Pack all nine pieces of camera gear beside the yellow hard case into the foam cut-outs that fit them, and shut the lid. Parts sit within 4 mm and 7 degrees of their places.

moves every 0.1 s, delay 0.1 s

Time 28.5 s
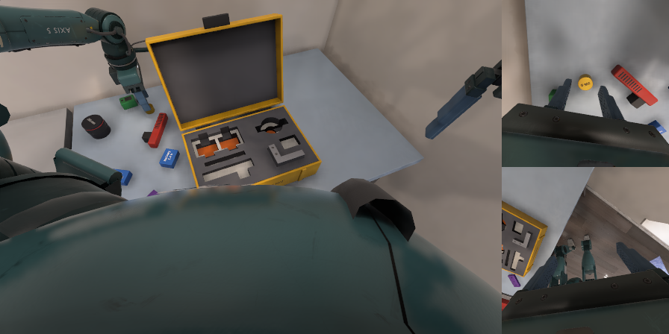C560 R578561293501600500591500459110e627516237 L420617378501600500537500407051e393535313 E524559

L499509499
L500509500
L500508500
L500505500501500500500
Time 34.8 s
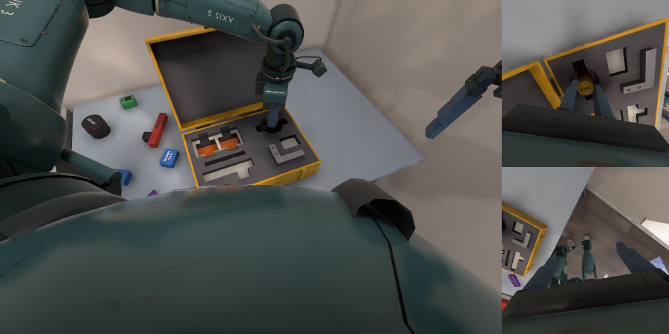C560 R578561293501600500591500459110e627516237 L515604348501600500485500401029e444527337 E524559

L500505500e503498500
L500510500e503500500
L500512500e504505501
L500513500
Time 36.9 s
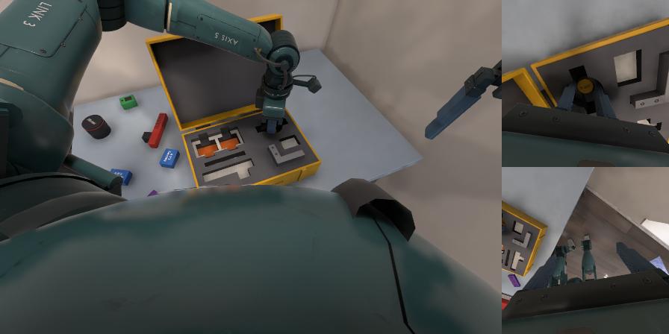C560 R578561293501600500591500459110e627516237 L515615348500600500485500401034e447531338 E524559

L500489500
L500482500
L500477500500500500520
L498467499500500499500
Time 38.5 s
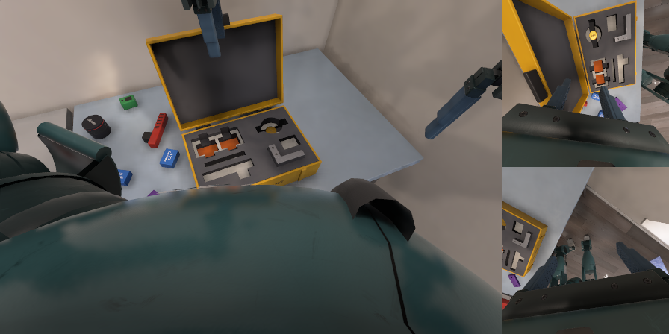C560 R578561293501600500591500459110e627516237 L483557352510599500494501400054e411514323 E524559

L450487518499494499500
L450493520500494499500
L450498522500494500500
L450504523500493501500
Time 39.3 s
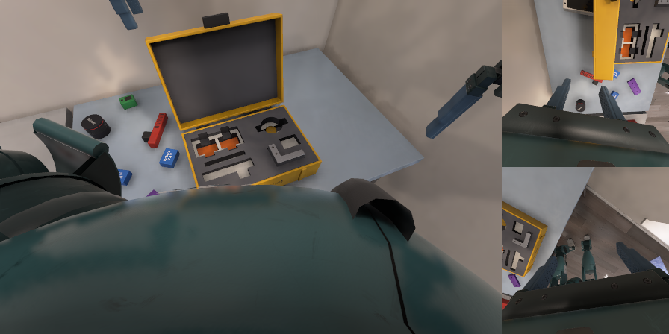C560 R578561293501600500591500459110e627516237 L440556370511599501513500401054e393523311 E524559

L456526522500492503500
L458530520500492503500
L460535518500492504500
L463539516500492504500
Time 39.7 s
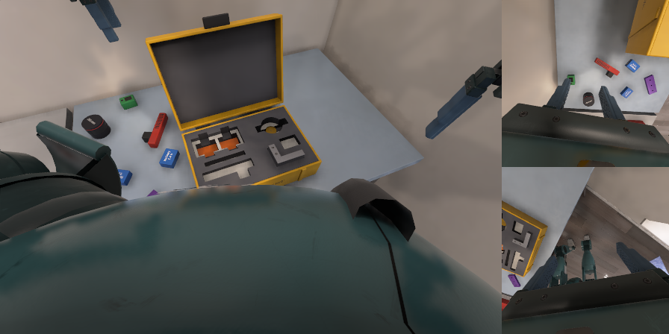C560 R578561293501600500591500459110e627516237 L421568379507600502524500403054e391526309 E524559

L466542513500492503500
L471546509500493503500
L476549506500494503500
L482552504500495502500
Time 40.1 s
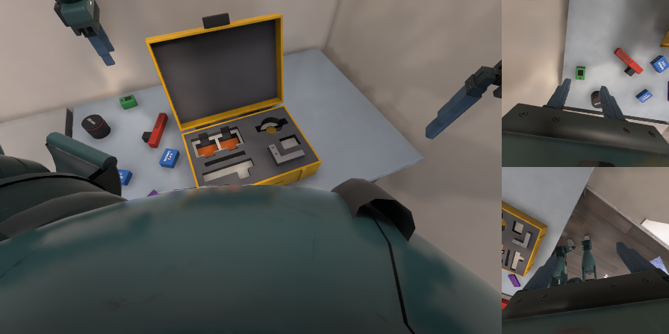C560 R578561293501600500591500459110e627516237 L409584384503600501534500406054e391530309 E524559

L487552502500496501500
L492546499500497501500e504507504
L496538498e504505505
L498527498e503504504
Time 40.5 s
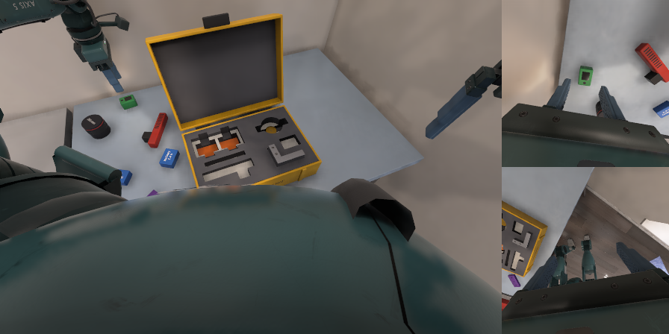C560 R578561293501600500591500459110e627516237 L403607385501600501540500408054e392534311 E524559

L499519499
L500511499500499499500
L500506500
L500503500
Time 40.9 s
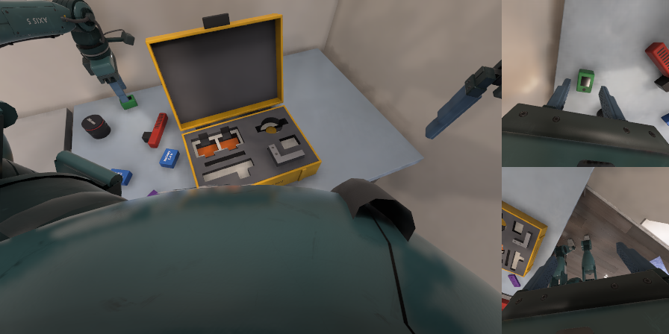C560 R578561293501600500591500459110e627516237 L402615384501600501541500409054e393535313 E524559

hold
hold
hold
L500501500500498500500
L499503500500495500500
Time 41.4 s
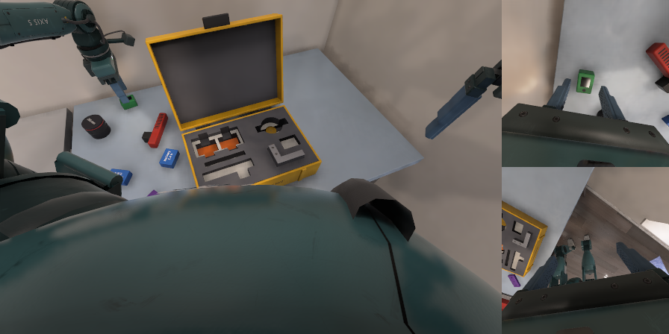C560 R578561293501600500591500459110e627516237 L402615384501600501541500409054e394536313 E524559

L499506500500495500500
L500508500500496501500
L500510500
L500510500500499500500
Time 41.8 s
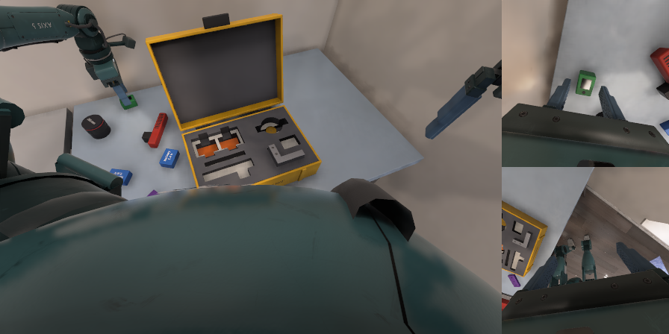C560 R578561293501600500591500459110e627516237 L402618384501600501547500412054e394536314 E524559

L500508500
L500505500
hold
hold
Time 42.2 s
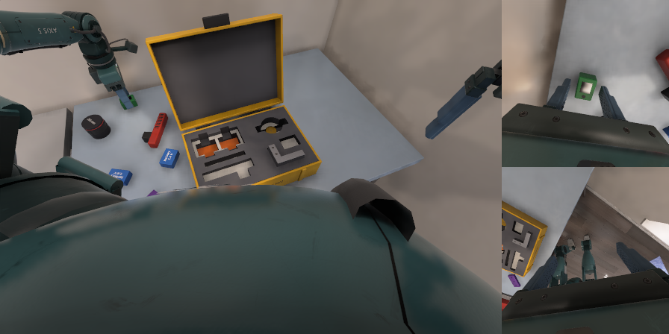C560 R578561293501600500591500459110e627516237 L402621384501600501547500412054e395537315 E524559

L500500500500500500466
hold
hold
hold
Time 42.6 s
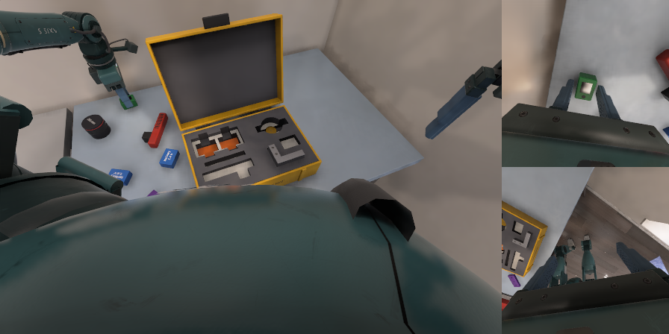C560 R578561293501600500591500459110e627516237 L402621384501600501547500412038e395537315 E524559

hold
hold
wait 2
L500493500
L500485501
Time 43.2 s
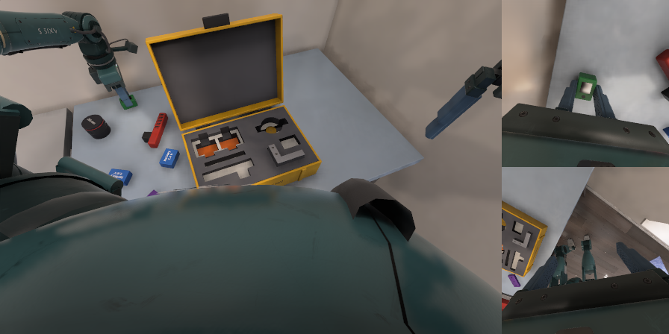C560 R578561293501600500591500459110e627516237 L402621384501600501547500412031e395537315 E524559

L501473501
L502464501500499501500
L506454501
L509448499
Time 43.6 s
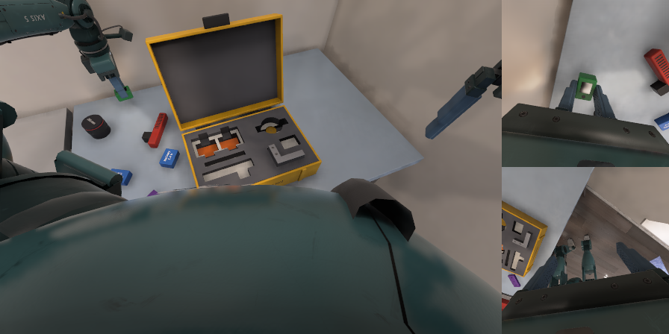C560 R578561293501600500591499459110e627516237 L403610385501600501548501412031e393535312 E524559

L514446498500499500500
L518448496e499487498
L523450493499499500500
L527451491499499500500
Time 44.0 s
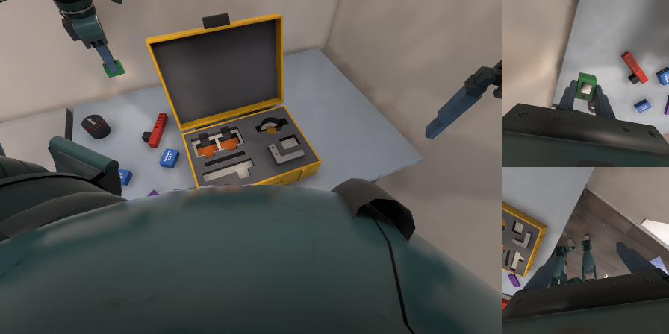C560 R578561293501600500591499459110e627516237 L408588384500600501549501413031e391530310 E524559

L531455489
L534458488500499500500
L537461486
L540464484500499499500
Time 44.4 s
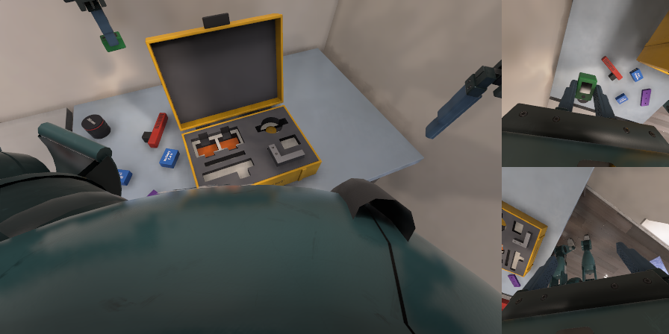C560 R578561293501600500591499459110e627516237 L421568379500600501550501413031e392526310 E524559

L543469482
L545474480e510485507
L548479479500501499500e512484508
L549484478e514484509
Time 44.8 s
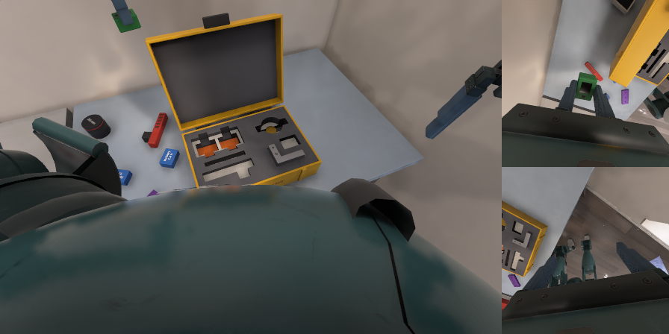C560 R578561293501600500591499459110e627516237 L436556372501600501551501414031e395520312 E524559

L550489478500501499500
L551494477500502499500
L551500477
L551505477499502499500
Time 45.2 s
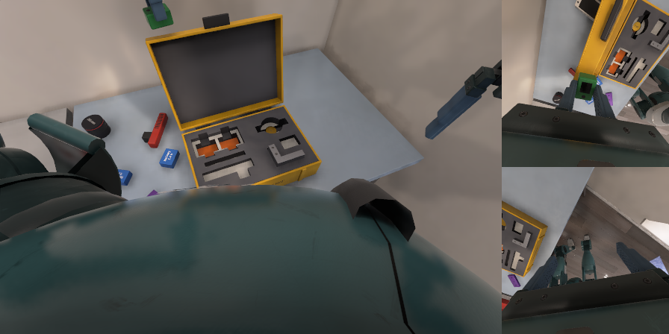C560 R578561293501600500591499459110e627516237 L457550363501600502550501413031e401515317 E524559

L550509478499502499500e526488514
L550513478500503500500
L549517479
L548521479500502499500
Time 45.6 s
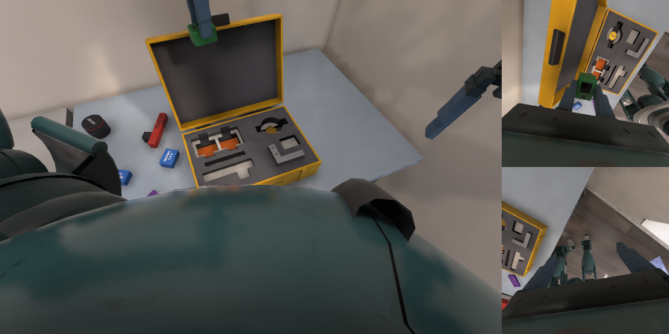C560 R578561293501600500591499459110e627516237 L482553352501600501546500411031e412510323 E524559

L546524480500503499500
L545526481500503500500e537499514
L544529483500503500500e539500513
L543532484500503499500e539505512
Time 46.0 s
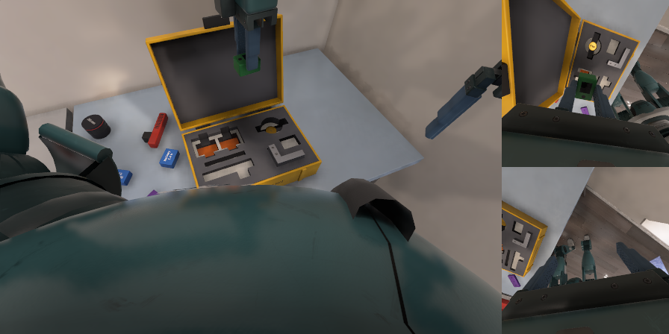C560 R578561293501600500591499459110e627516237 L502563343501600501543500410031e427509329 E524559

L539537485499503499500e538510511
L535541487500503500500e537512509
L529546489500502500500
L523549492500502500500
